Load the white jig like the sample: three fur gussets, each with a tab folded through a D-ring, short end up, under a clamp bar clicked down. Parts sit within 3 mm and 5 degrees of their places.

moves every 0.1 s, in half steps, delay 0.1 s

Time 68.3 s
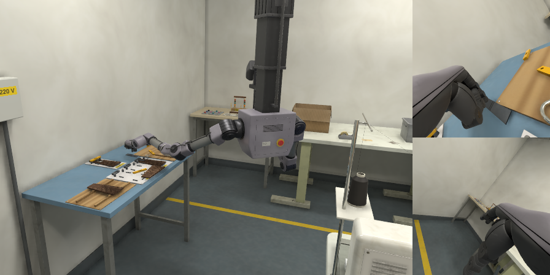C516 R619662845486588545474453584096t515488623i526605624m505606625r484606622l460602603e643694754 L367687790472587541549550429000t521456580i520454624m505456574r489460566l473463559e459658707

L502528499
L499520498
L497510490
L498504479
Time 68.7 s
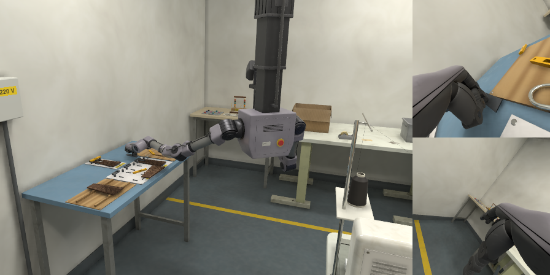C516 R619662845486588545474453584096t515488623i526605624m505606625r484606622l460602603e643694754 L367692790472587541549550429000t521456580i520454624m505456574r489460566l473463559e460659708

L496502466
L497502461
L497500459
L497498461
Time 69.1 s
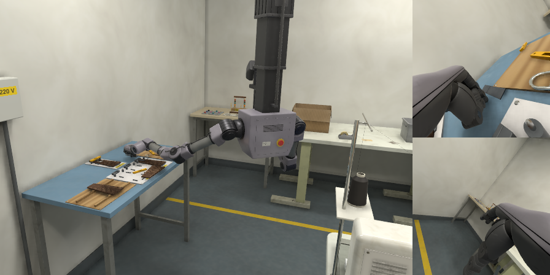C516 R619662845486588545474453584096t515488623i526605624m505606625r484606622l460602603e643694754 L367693783471587541549550429000t521456580i520454624m505456574r489460566l473463559e458660700

L497488472
L499478485
L500464496
L500456500
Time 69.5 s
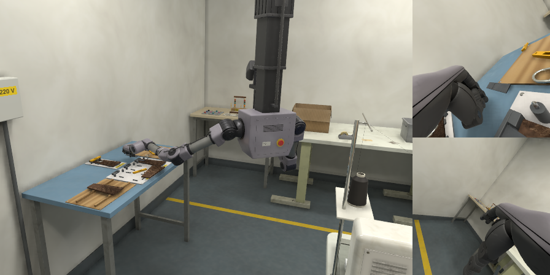C516 R619662845486588545474453584096t515488623i526605624m505606625r484606622l460602603e643694754 L366690777472587541549550429000t521456580i520454624m505456574r489460566l473463559e456659692

L500460500
L500470500
L500484500
hold
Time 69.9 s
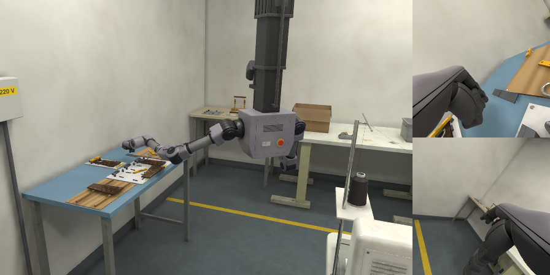C516 R619662845486588545474453584096t515488623i526605624m505606625r484606622l460602603e643694754 L366682777471587541549550429000t521456580i520454624m505456574r489460566l473463559e455657690

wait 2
Lt499499508i501490503
Lt498507528i503472505
Lt495531542i504454503
Lt495549535i505451498
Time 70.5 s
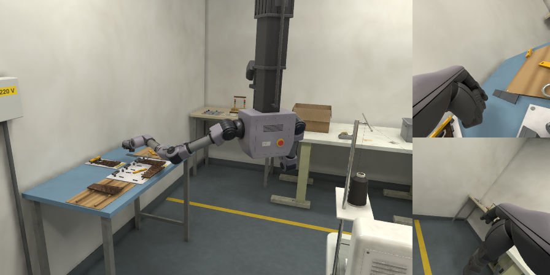C516 R619662845486588545474453584096t515488623i526605624m505606625r484606622l460602603e643694754 L366682777472587541549550429000t521456590i521445627m505456574r489460566l473463559e455657690

Lt496548515i503465495
hold
Lt499513497
hold
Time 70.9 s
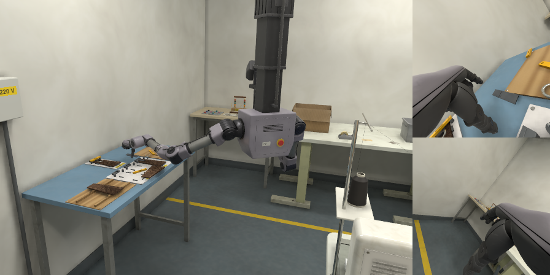C516 R619662845486588545474453584096t515488623i526605624m505606625r484606622l460602603e643694754 L366682777472587541549550429061t515504625i525399626m505456574r489460566l473463559e455657690

L499500498500502500500t500494501i500499499
L495500491496504502500t500489502i500502500
L490500481491506505500t500486501i499505499
L484498470488510506500t500488496i499506499
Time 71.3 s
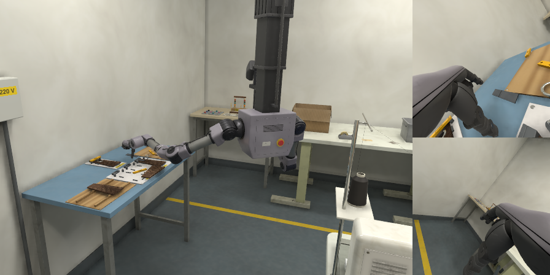C516 R619662845486588545474453584096t515488623i526605624m505606625r484606622l460602603e643694754 L366682777472587541548549427061t515506624i525402627m505456574r489460566l473463559e454656689

L480498461482512509500t500489491
L477500451480514513500t500490487i499506497
L473502444476516515500t500490488i499508493
L471502441474516516500t500490492i499510489
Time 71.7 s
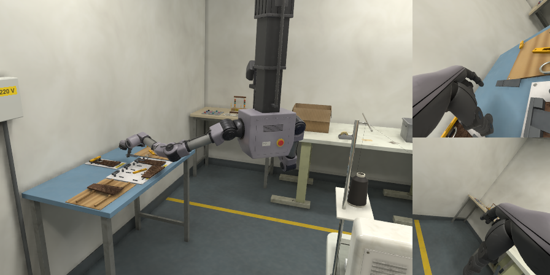C516 R619662845486588545474453584096t515488623i526605624m505606625r484606622l460602603e643694754 L361682768468589532537543418042t515490616i524410625m505456574r489460566l473463559e452651687

L471502441475516517500t500495496i499509486
L473502444478516518500t500497499i499509491
L474502446480514517500t500498500i499505497
L478502453483510516500t501492499i500503501m500500499r500500499l500500499
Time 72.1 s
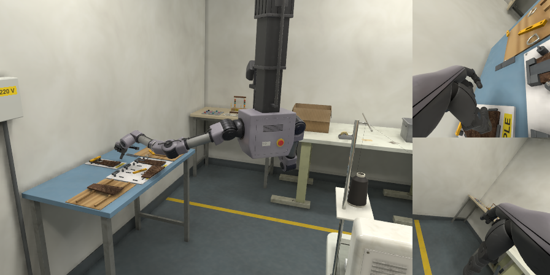C516 R619662845486588545474453584096t515488623i526605624m505606625r484606622l460602603e643694754 L355682755460589521522531407027t515481608i524423611m505456574r489460566l473463559e450646685

L481502460487508514500t500499500i500502499m500501500r500500501l500499500
L487502471489506510500t500499500i500504498m500501500r500500501l500500501
L492502481494504505500t500494498i499511495m500500498r500500498l500500499
L495500491497502504500t500501500i500501500m500499500r500500499l500501500
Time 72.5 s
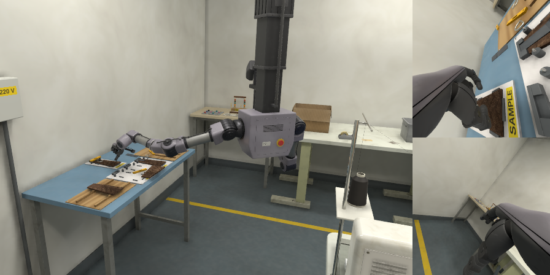C516 R619662845486588545474453584096t515488623i526605624m505606625r484606622l460602603e643694754 L350682746452587514512523403021t516478608i523427610m505457574r489460566l473462559e449643683

Lt500502500
L500500500r500500501l500500501
hold
B499500499
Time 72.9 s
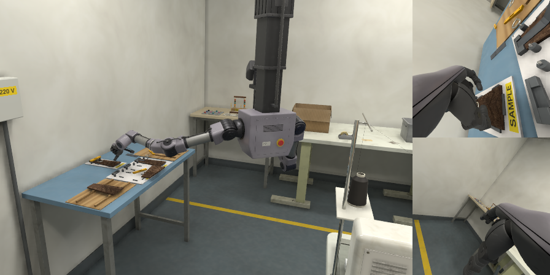C516 R619662845486588545474453584096t515488623i526605624m505606625r484606622l460602603e643694754 L350683745451586514511522403021t516478608i523429610m505456574r489460565l473463559e449643683

B496502492
B488506479
B479511463
B471516449
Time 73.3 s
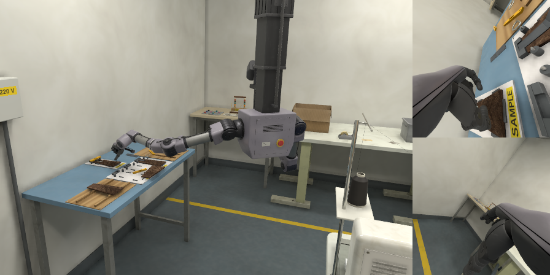C516 R623662842488588546477453585096t515488623i526605624m505606625r484606622l460602603e644694750 L351682750451586515509522403021t515478608i523429610m505456574r489460566l473463560e448643684

B465520439
B461522432
B461522430
B464520434
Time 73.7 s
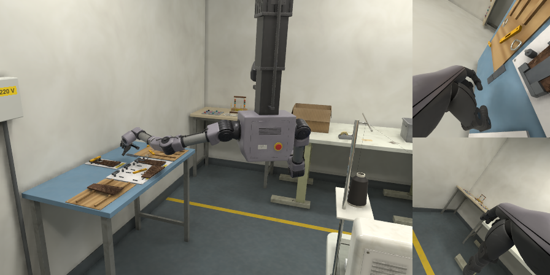C516 R645662817496588547492453588096t515488623i526605624m505606625r484606622l460602603e650694723 L361683774455586524491522403021t515478608i523429610m505456574r489460566l473463560e445643693

B467518440
B473515452
B480511465
B488506480
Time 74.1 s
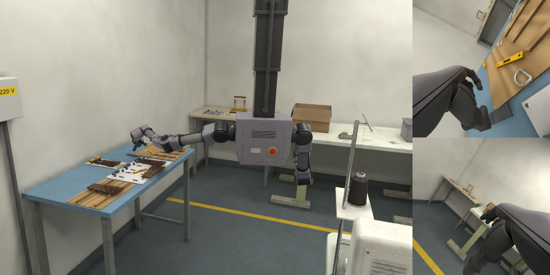C516 R663662787504588547508453588096t515488623i526605624m505606625r484606622l460602603e650694695 L376683797460586531474522406021t515478608i523429610m505456574r489460566l473463560e444643703

hold
hold
hold
hold
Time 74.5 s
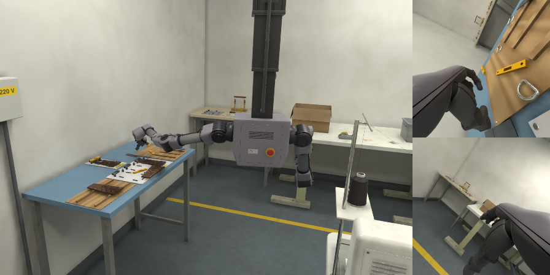C516 R665662782506588547511453587096t515488623i526605624m505606625r484606622l460602603e649694689 L379683801461586533470522407021t515478608i523429610m505456574r489460566l473463560e443643704

hold
hold
hold
L495512487
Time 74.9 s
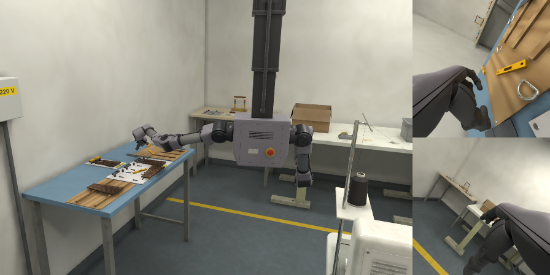C516 R665662782506588547511453587096t515488623i526605624m505606625r484606622l460602603e649694690 L379683801461586533470522407021t515478608i523429610m505456574r489460566l473463560e444643704

L489526470
L482536457
L482540453
L485538463500498500500
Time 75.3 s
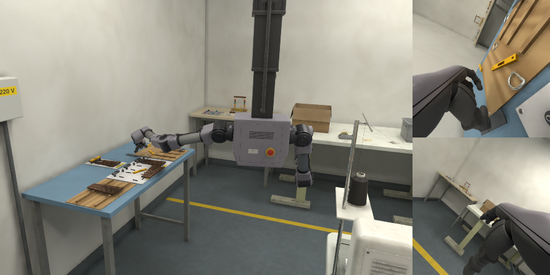C516 R665662782506588547511453587096t515488623i526605624m505606625r484606622l460602603e650694690 L377687796461586533470522407021t516478608i523429610m505456574r489460566l473463560e441642699

L491534478
L497526490
L501518497
L500510500
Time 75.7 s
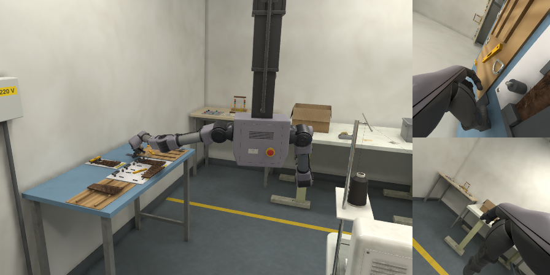C516 R665662782506588547511453587096t515488623i526605624m505606625r484606622l460602603e649694690 L374694790460586533471522407021t516478608i523429610m505456574r489460566l473463560e440642696

hold
Lt500501502
hold
Lt501499502i500502500
Lt501496501i500505500
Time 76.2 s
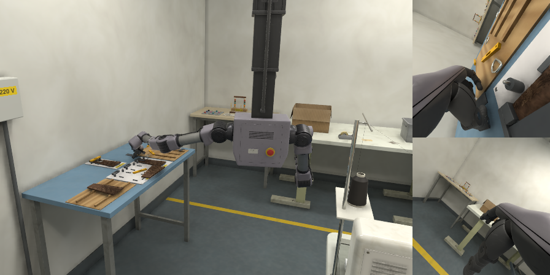C516 R665662782506588547511453587096t515488623i526605624m505606625r484606622l460602603e649694690 L374695790460586532471522407020t515477608i523429610m505456574r489460566l473463560e440642696

hold
L503506501i500505500
Li499505500
Lt500499500i499505500
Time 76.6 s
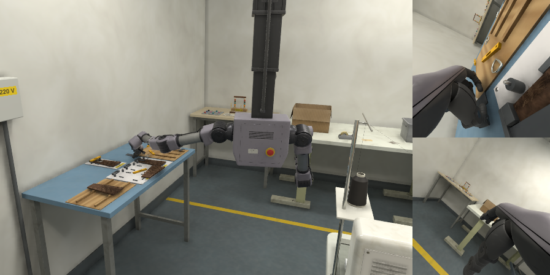C516 R665662782506588547511453587096t515488623i526605624m505606625r484606622l460602603e649694690 L374695791460586533471522407014t515474608i523433610m505456574r489460566l473463560e440642696

Lt500498500i499505500
Lt500497500i500505500
Lt500497500i500505500
Lt500497500i500505500
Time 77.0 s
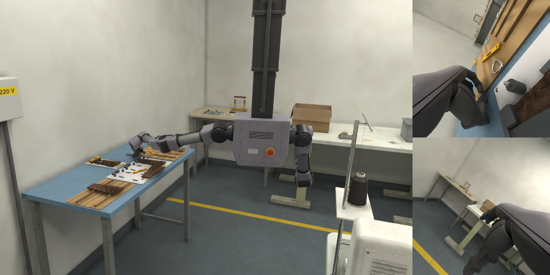C516 R665662782506588547511453587096t515488623i526605624m505606625r484606622l460602603e649694690 L374695791460586533471523407010t515471609i522437609m505456574r489460566l473463560e441642696

Lt500500499i500501499
Lt501497498i500504498m500500498r500500498l500500498
Lt501496498m500500497r500500497
L501504497i500505499m500500497l500500497
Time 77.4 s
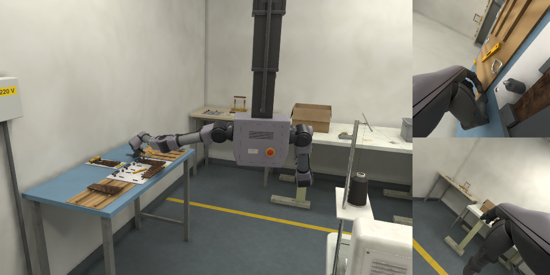C516 R665662782506588547511453587096t515488623i526605624m505606625r484606622l460602603e649694690 L374695791460586533471522407010t515472608i522438609m505456573r489460565l473463559e441642696

L501502497m500500497r500500497
L501498497t501495498m500500497r500500497l500500498
L502496499i500505498m500500497l500500498
Lm500500497r500500497l500500498
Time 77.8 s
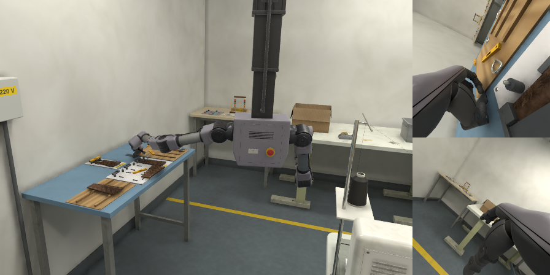C516 R665662782506588547511453587096t515488623i526605624m505606625r484606622l460602603e649694690 L374695790460586533471522407010t515472608i522438610m505456569r489460561l473463556e440642696

Lt501497499i500503499m500500497l500500498
Lr500499499l500499499
Lm500500499
L500498500i500504498m500500501r500499501
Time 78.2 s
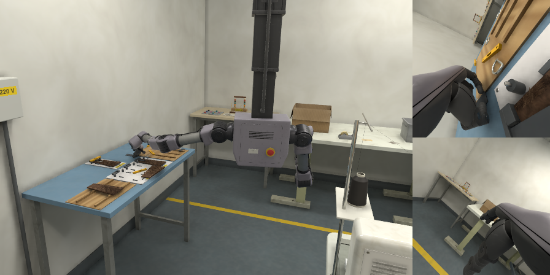C516 R665662782506588547511453587096t515488623i526605624m505606625r484606622l460602603e649694690 L374695790460586533471522407010t515472608i522438610m505456566r489460559l473462554e440642696

L500490500t501494498i500506497m500500501r500499500l500499499
L499478503t501493498i500507497m500500499r500499498
L498462510m500500497l500499498
L497452515500498500500r500499498l500499498
